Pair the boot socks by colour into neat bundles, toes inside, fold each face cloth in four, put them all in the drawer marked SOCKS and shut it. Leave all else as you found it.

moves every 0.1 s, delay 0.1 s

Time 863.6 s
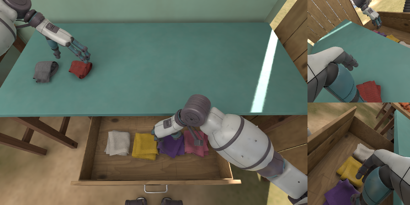C561 R515674299520598499402520501043t521526653i530590654m506590654e621633240 L401631385499600500401499515119t521514651i530370653m506370655e355576286 E500560

R485517494500500492500e477514505
R489519495500500492500e480511505
R493519497500499492500
R496520499500499495500
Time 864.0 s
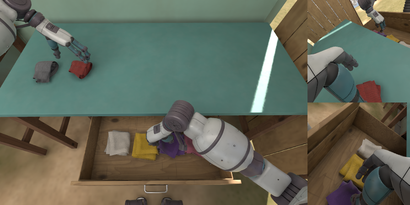C561 R509682296533594499406533500043t521526653i530590654m506590654e611639243 L401631385499600500401499515119t521514651i530370653m506370655e355576286 E500560

R498520500501500497500
R500519500
R501517499500500500500
R502513500
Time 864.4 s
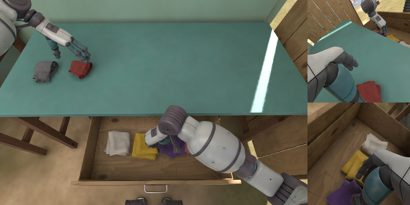C561 R509690296536593500407536500043t521526653i530590654m506590654e609640242 L401631385499600500401499515119t521514651i530370653m506370655e355576286 E500560

R502509500
R501504500
hold
R500500500
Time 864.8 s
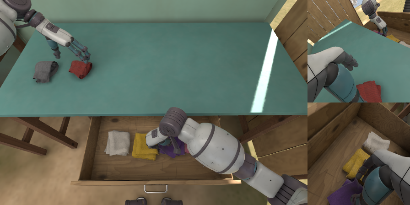C561 R509692296535594500406535500043t521526653i530590654m506590654e609640241 L401631385499600500401499515119t521514651i530370653m506370655e355576286 E500560

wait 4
R500502500
R501504500
R503506500
R505508500
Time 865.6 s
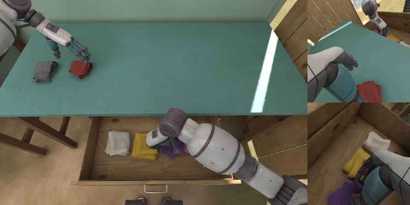C561 R510694296535594500406535500043t521526653i530590654m506590654e610640240 L401631385499600500401499515119t521514651i530370653m506370655e355576286 E500560

R506509501
R506508501
R506507501
R507507500
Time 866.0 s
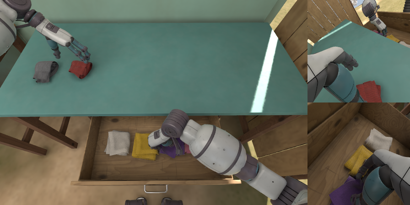C561 R512698297535594500406535500043t521526653i530590654m506590654e612639239 L401631385499600500401499515119t521514651i530370653m506370655e355576286 E500560

R508507500
R509506500
R509505500
R509504500
